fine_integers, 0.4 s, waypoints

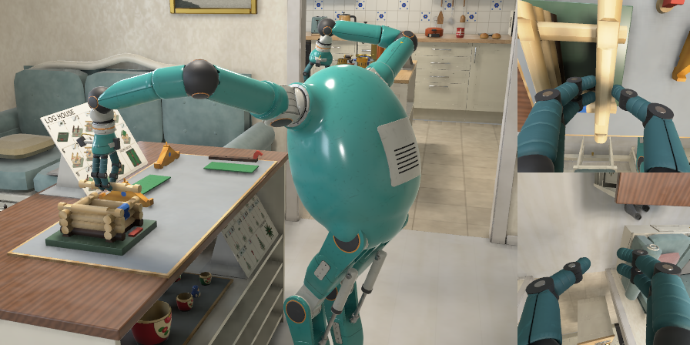R 402 -394 286, 28 -11 -95, 83 52 19, 34, tips 0 -26 145, 12 25 147, -12 25 147. L 333 647 146, 1 -1 -100, 42 -91 1, 17, tips 0 18 145, 12 -16 147, -12 -17 146. Base. Camera -1025 1526 669, 64 -71 -30, -74 -67 -1
40205,-39391,28613,14054,24655,651,3353,0,-2589,14537,1152,2474,14673,-1151,2474,14675,33302,64651,14566,30583,6757,130,1714,0,1764,14537,1151,-1647,14680,-1152,-1674,14634,0,0,0

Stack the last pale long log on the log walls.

40202,-39397,28605,14054,24657,648,3419,0,-2645,14558,1151,2500,14678,-1151,2505,14683,33286,64868,14134,30635,6848,184,262,0,679,14089,1151,-745,14337,-1152,-876,14302,-6,17,-1
